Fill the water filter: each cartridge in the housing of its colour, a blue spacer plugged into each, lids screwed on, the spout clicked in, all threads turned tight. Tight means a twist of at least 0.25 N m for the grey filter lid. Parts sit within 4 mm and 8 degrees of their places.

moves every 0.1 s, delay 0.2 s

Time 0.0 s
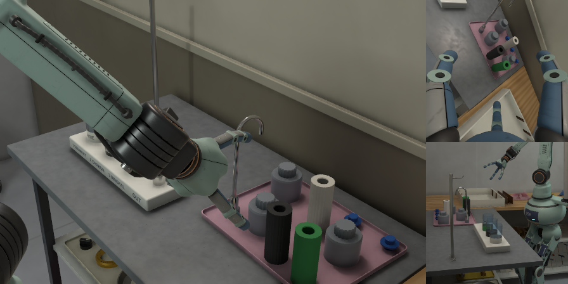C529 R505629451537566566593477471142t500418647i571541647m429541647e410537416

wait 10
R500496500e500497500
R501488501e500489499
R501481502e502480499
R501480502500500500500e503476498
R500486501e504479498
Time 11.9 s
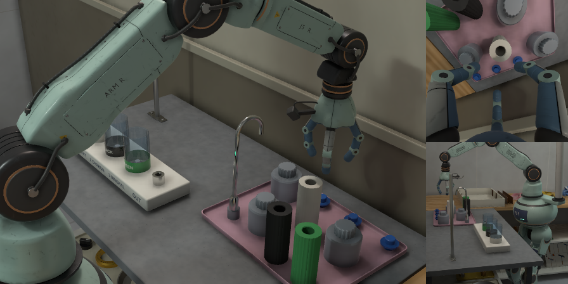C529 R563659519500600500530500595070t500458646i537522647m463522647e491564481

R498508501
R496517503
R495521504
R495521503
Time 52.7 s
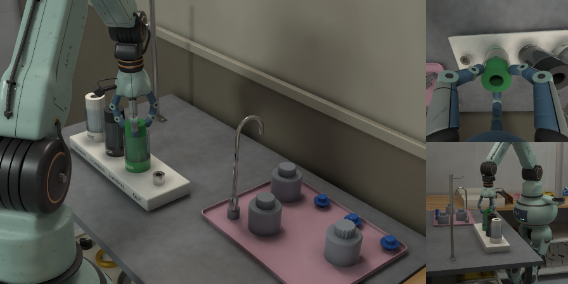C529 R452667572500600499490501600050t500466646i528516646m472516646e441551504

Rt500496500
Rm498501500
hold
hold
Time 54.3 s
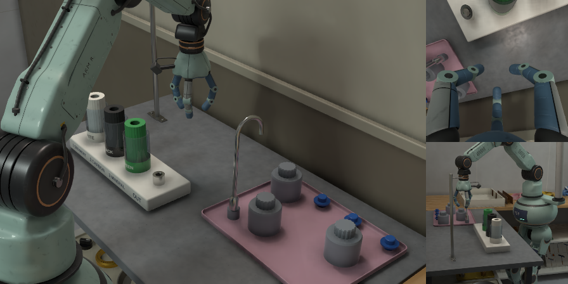C529 R490659582499600499519501598049t500466646i528516646m472516646e456561509

R552510498501511499500t500504499i495497499m505497499
R552510493501511499500t500502501i500500501m499500501
R549511487500511500500t500505499i494497498m506497498
R547512482500512500500t500501501i501500501m499501501
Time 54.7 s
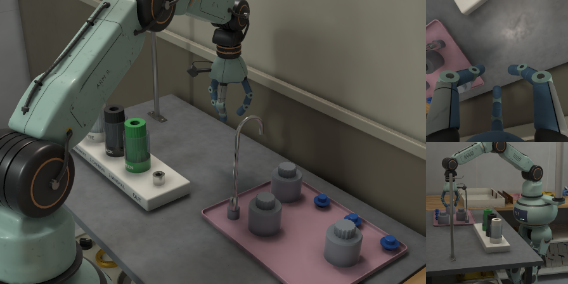C529 R512663583499600499534501594045t500468646i526515646m474515646e468572512

R545513477500512499500
R543513472501511499500t500499500i501501501m499501501
R540513468501510499500t500501500
R538514465500510499500i499500500m501499500
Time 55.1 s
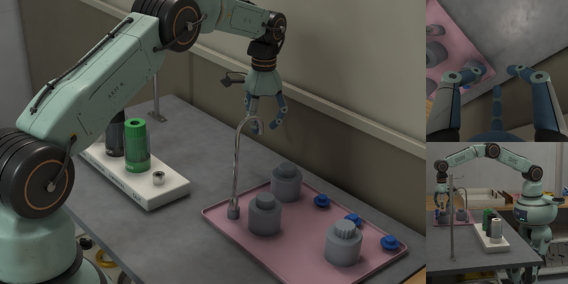C529 R532668575499600499550501587043t500470647i526514647m475515647e479581510

R536514465500510500500t500506499i494496498m506496498
R536513464500510500500t500501500i499500500m501499500
R536513464500510499500t500506498i493496498m507496498
R535514465500509499500t500499501i501501501m499501501
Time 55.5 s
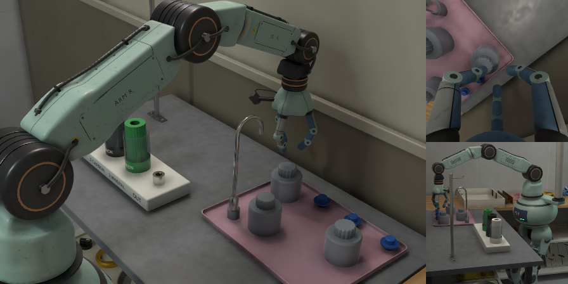C529 R547674562499600500561500579040t500472647i524514646m476514646e488584504

R531520468500509500500t500504499i496497499m504497499
R526527473500509500500t500499501i502501501m498501501
R517529484500506499500
R507525494500503499500
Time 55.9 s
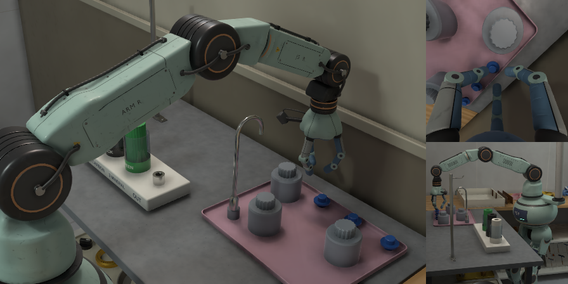C529 R563682545499600500573500568032t500476646i520512646m480511646e497589497

R502515498
hold
hold
hold
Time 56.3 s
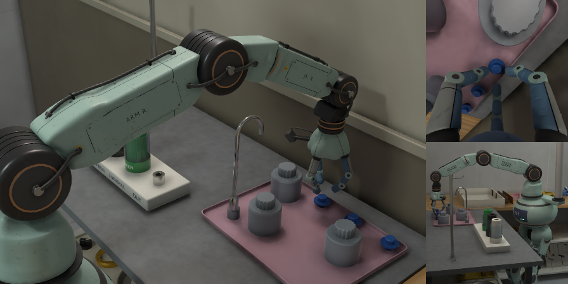C529 R567691542500600500576500565035t500475647i522513646m478512646e500595495

R499500501
hold
hold
hold
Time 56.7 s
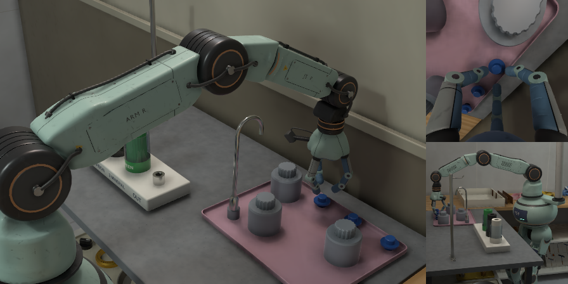C529 R567691542500600500576500565035t500475647i522513646m478512646e500595495

R500507500
R500514501
R500516501
R500514501
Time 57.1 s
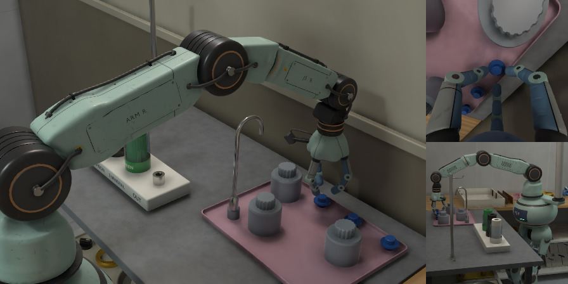C529 R567693542500600500576500565035t500475647i522513646m478512646e500596496

R499509500
hold
hold
Rt500505500i496498500m504498500
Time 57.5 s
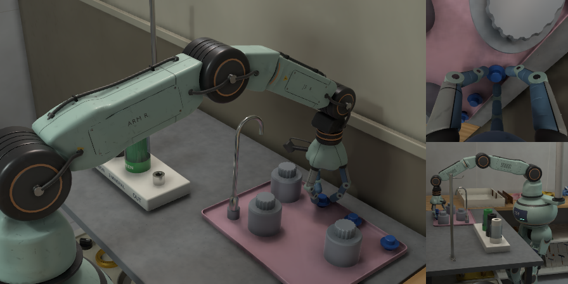C529 R566698542500600500576500565035t500475647i522513646m478512646e501600496

hold
Rt500505500i496498500m504498500
Rt500505500i496498500m504498500
Rt500505500i496498500m504498500
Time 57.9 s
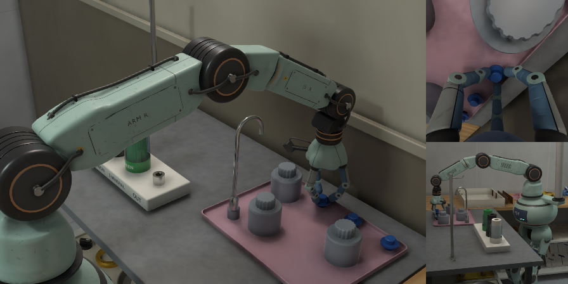C529 R566698542500600500576500565028t500479647i519511646m481511647e501599496

Rt500505500i496498500m504498500
Rt500501500i496497500m500499500
Ri498499500
Rt500509496i491494495m511493494
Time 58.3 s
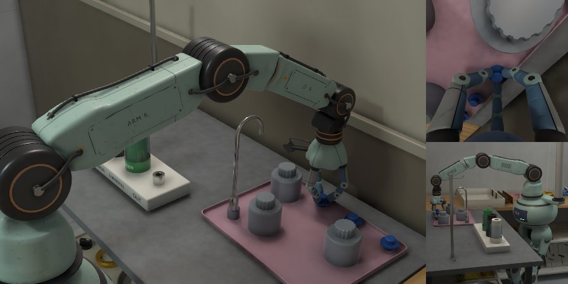C529 R566698542500600500576500565020t500483647i516509647m484510647e501599496

Rt500516492i484490490m520489489
Rt500517492i482490489m521489488
Rm519489489
hold
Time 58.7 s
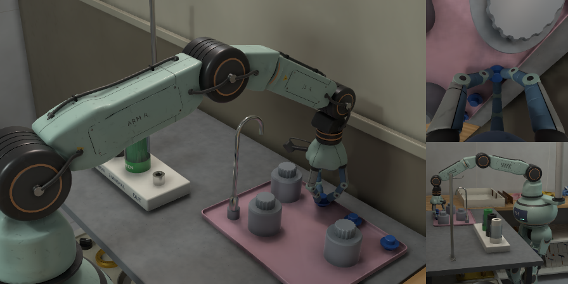C529 R566698542500600500576500565017t500484647i514508646m485509646e501599496

hold
R500486501
R499470502
R493458505
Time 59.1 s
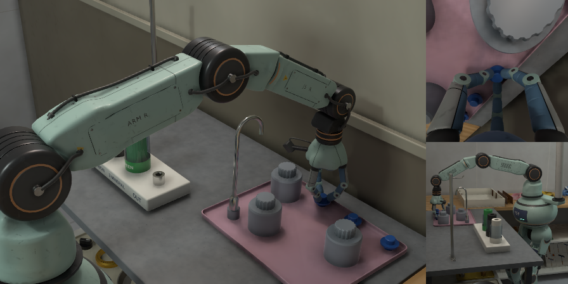C529 R566698542500600500576500565017t500485646i514508646m485509646e501599496

R487453509
R479455515
R472459521499499500500t500515492i481489488m520487488
R466467526i482490489m519488489
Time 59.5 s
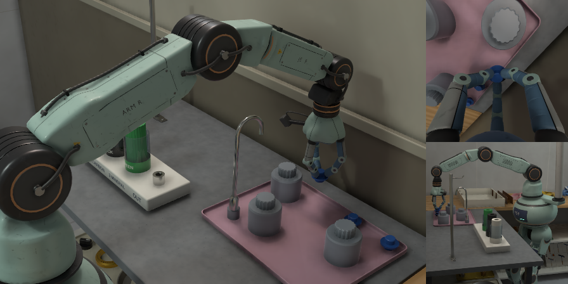C529 R564682544501600501576499565017t500485646i514508646m485509646e497588496

R463474528
R461478529
R461479530t500514493
R460479531
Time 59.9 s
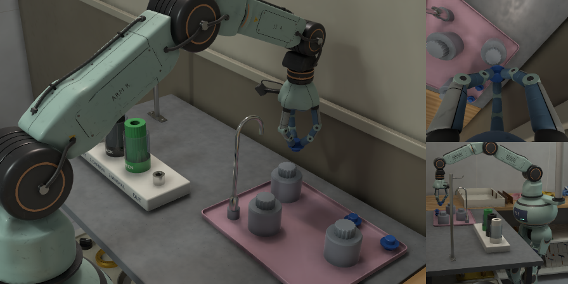C529 R548665557501600500575499566017t500485646i514508646m485509646e488577499

R460479530
R459479531500499501500
R460481530
R459482529
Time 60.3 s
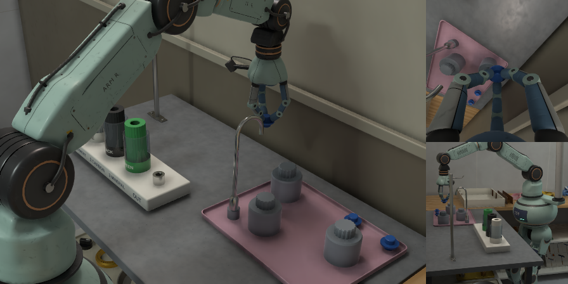C529 R530656570501600499575500566017t500485646i514508646m485509646e478571504

R457483528500500500500
R455485526
R454488525500499500500
R453490524
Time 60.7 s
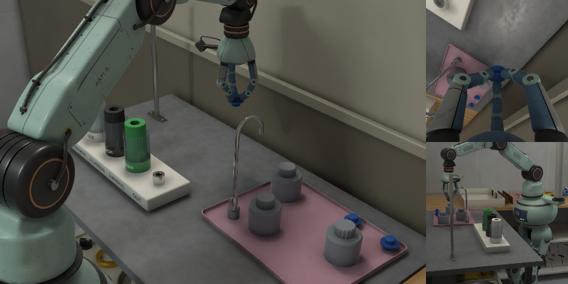C529 R511648582500600499575500566017t500485646i514508646m485509646e468568509

R452493522
R449495521
R449498519
R449500517500499500500
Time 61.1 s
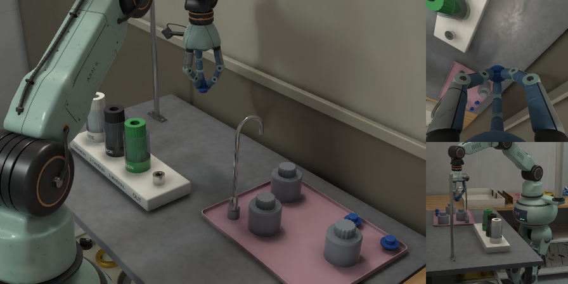C529 R490645592500600499574500567017t500485646i514508646m485509646e458566513

R448502516
R448504514
R449506513
R448507513
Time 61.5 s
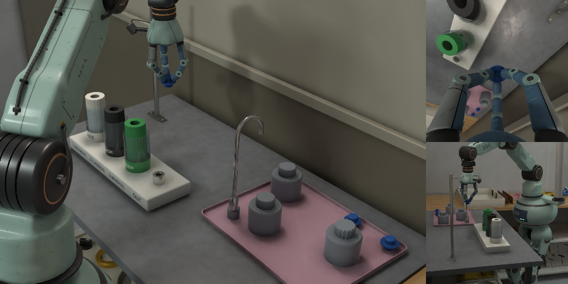C529 R468645599501600499573500568017t500485646i514508646m485509646e448566516

R448507512
R447507512
R447506512500499500500
R448507512
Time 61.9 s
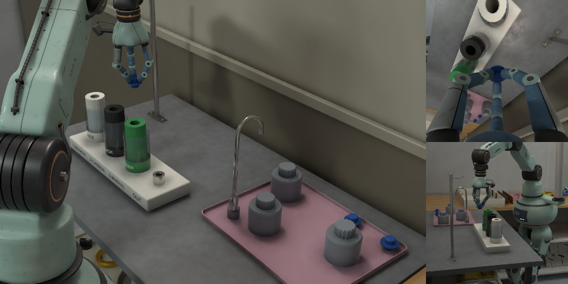C529 R445648604501600499574501568017t500485646i514508646m485509646e438567519

R450508512
R463512509
R478515505500500501500
R492511502
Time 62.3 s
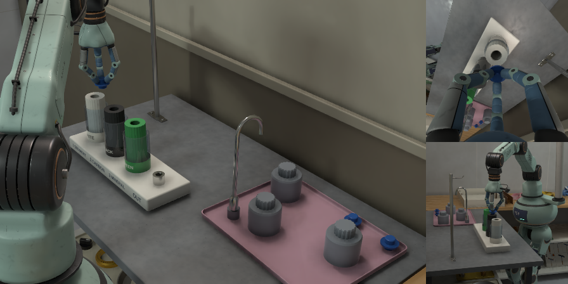C529 R425650609501600498573501568017t500485646i514508646m485509646e428573524

hold
hold
hold
hold
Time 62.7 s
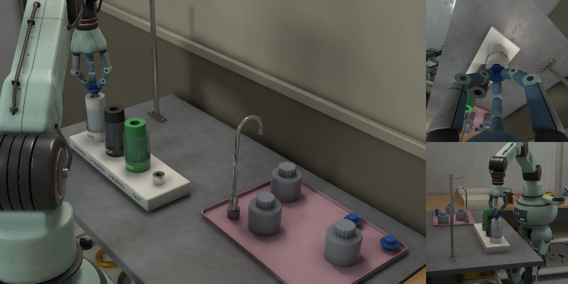C529 R419655610500600498573501568017t500485646i514508646m485509646e425576525

R500505499t499517491i479488486m523488486
R500509499m524487485
R500511499t499518490
R501511499
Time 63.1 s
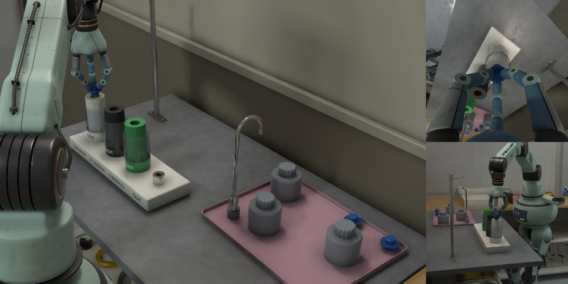C529 R419656610500600498573501568016t500485646i513508646m485509646e425576525

R501510500i478488486
R500513500t499520489i476486483m526485482
R500515500t499522487i473485480m529483479
R501517500t499524485i470483477m531482476
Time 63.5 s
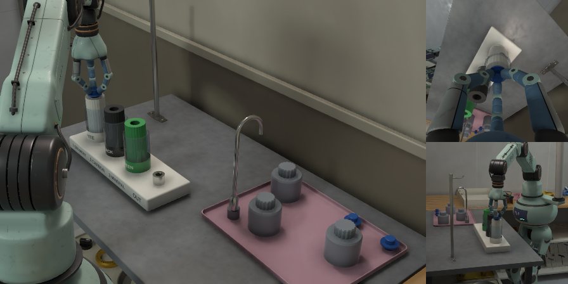C529 R419659609500600499573501568016t500486646i513508646m485509646e425576526

R501514500m531482477
Ri471483478
hold
hold
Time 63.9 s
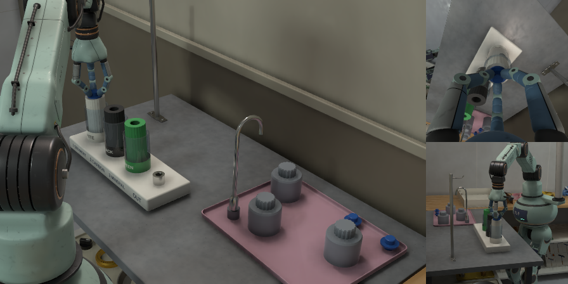C529 R419661609500600499573501568015t500486645i513508645m485509646e425577526

R501508501
R501503501t500519490i477486485m524485484
R501502500t500507497i491495496m509495496
Rt500499500i501501500m500501500
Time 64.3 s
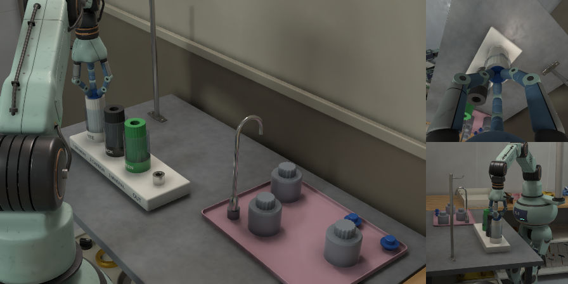C529 R419660609500600499573501568016t500486645i513508645m485509646e425577526

Rt500497500i502502500m498502500
Rt500496500i504502500m496502500
Rt500490500i508505501m492504500
Rt500488500i510506501m491505500
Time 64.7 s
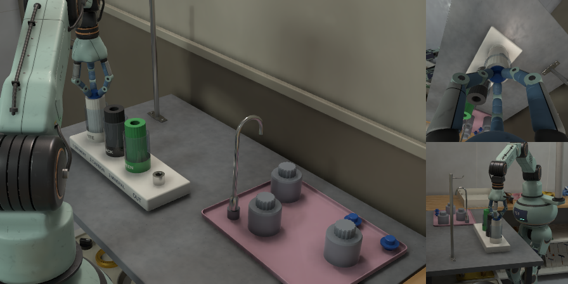C529 R420660609500600498573501568020t500483646i515509645m483511646e425577526

Rt500492501i511506502m490505501
Rt500498501i510506502m497501501
Ri508505503m501499501
hold
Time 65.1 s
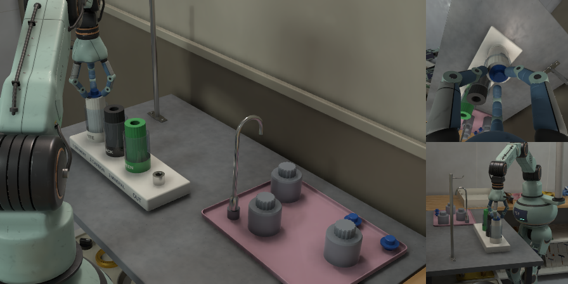C529 R420660609500600498573501568040t500472646i522513645m474515646e425577526

Ri498499500
Ri496497500
Ri495497499
hold
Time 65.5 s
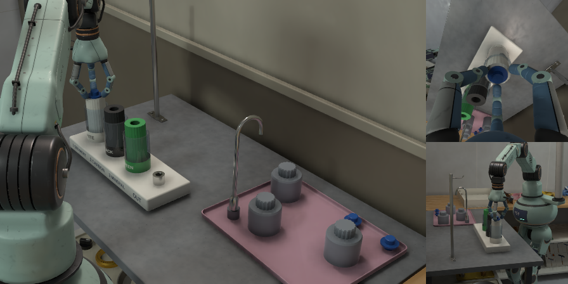C529 R420661609500600498573501568042t500473647i528516647m476514647e425577526

hold
R501487500
R506475499
R521473497
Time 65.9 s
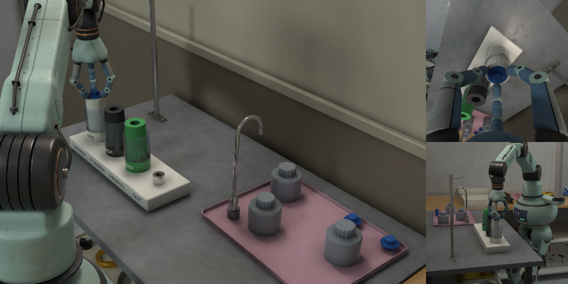C529 R420661609500600498573501568039t500473647i524514647m476514647e425577526

R537479495
R548490493
R551502492
R553506493
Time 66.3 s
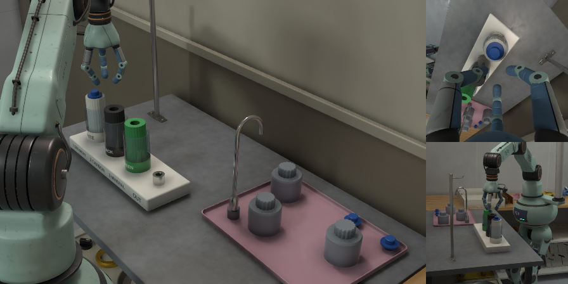C529 R431650608500600498573501568038t500473647i524514647m476514647e429572523

R553506493
R553506492
R553507492
R553507492
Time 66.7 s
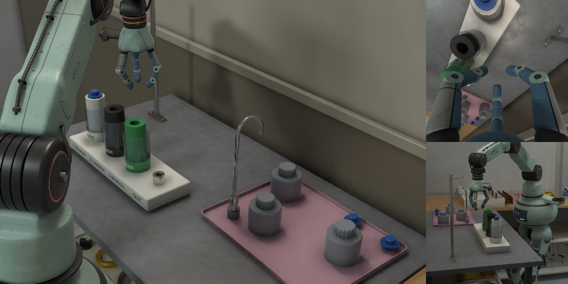C529 R454652605500600498573501568038t500473647i524514647m476514647e440571522

R553506493
R552506493
R553507491
R552507489
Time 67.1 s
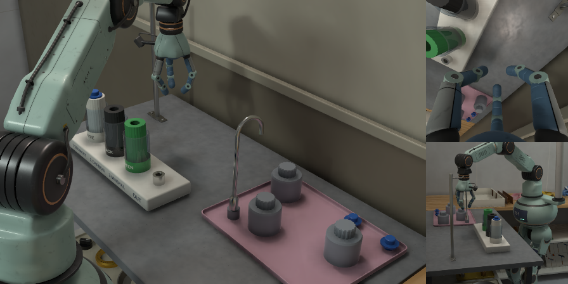C529 R477655602500600499573501569038t500473647i524514647m476514647e451574521

R551507487
R550507484500500500500
R549509480
R547509477
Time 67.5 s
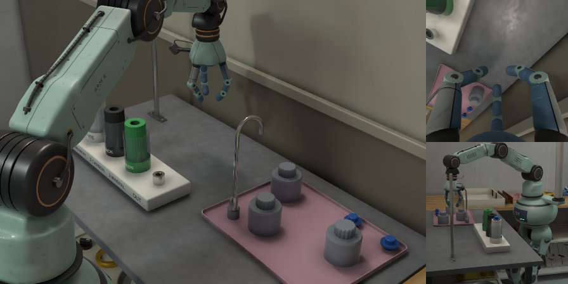C529 R497658598500600499573501569038t500473647i524514647m476514647e462580520

R546509475
R545509472
R543510469t500501500m501499500
R541511466
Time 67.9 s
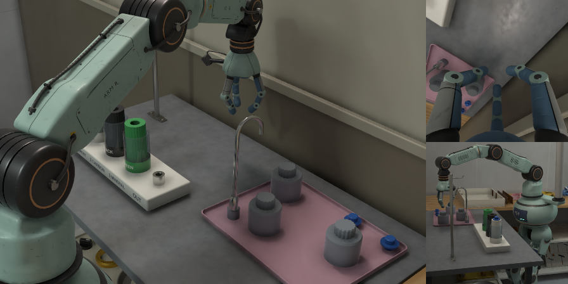C529 R518661588500600499573501569038t500473647i524514647m476514647e473584516

R538511465
R536511463501499500500
R535511460
R534511459500500500500
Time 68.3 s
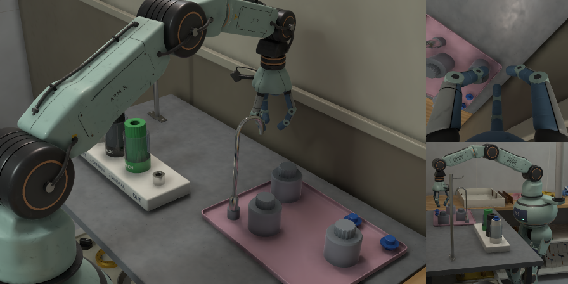C529 R538667572500600499573501569037t500474647i523514647m477513647e482583509

R534511459
R534511461
R534511461
R534512460
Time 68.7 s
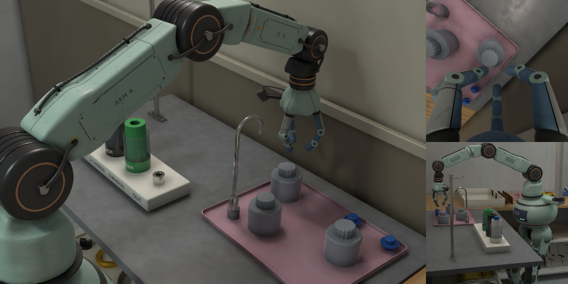C529 R553671555500600500572500569037t500474647i523514647m477513647e489582501

R533511460
R533511461
R534512461
R531519463500500500500
